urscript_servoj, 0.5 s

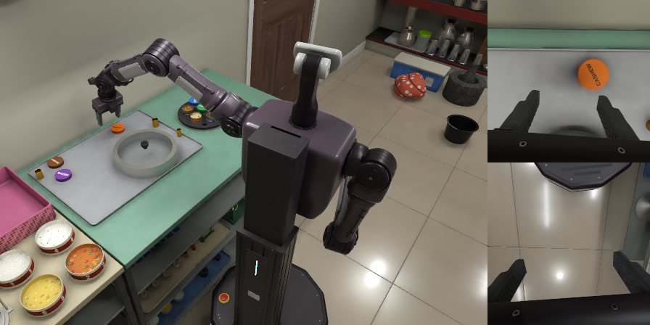R joints -10 -5 -16 118 -22 -111 35, 364 -88 731, 0 0 -100, 0 100 0, 110. L joints 18 129 -93 74 -14 39 -26, 50 834 910, 6 26 -96, 98 -20 1, 72. Torso joints 633. Base. Camera -797 -281 1851, 65 36 -67, 51 -86 3
servoj([-0.1732, -0.0912, -0.2791, 2.0576, -0.3765, -1.9392, 0.6150]) # right
rq_move(0) # right
servoj([0.3221, 2.2574, -1.6283, 1.2841, -0.2488, 0.6740, -0.4601]) # left
rq_move(87) # left
set_torso([0.633])
set_base([0.000, 0.000, 0.0000])

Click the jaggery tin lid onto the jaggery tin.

servoj([-0.1720, -0.0910, -0.2791, 2.0563, -0.3764, -1.9394, 0.6152]) # right
servoj([0.5588, 2.0861, -1.9421, 0.9205, -0.2619, 0.7616, -0.3309]) # left
set_base([0.000, 0.000, -0.0003])
